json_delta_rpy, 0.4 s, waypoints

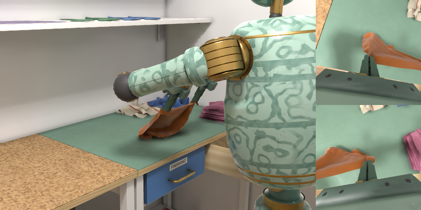R 515 -115 949, 49 9 -86, 20 -98 1, 2. L 471 81 949, 48 9 -87, 20 -98 0, 3. Base. Camera -598 1001 1312, 75 -61 -24, -63 -78 0

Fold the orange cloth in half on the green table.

{"right": {"position": {"x": -21.5, "y": 21.5, "z": 52.5}, "rotation": {"roll": -0.1, "pitch": 0.1, "yaw": -1.2}, "grip": 0.03}, "left": {"position": {"x": -17.3, "y": 23.5, "z": 49.6}, "rotation": {"roll": 0.4, "pitch": 0.3, "yaw": -0.6}, "grip": 0.04}, "base": {"forward": 0.1, "left": -0.1, "turn_left": 0.0}}
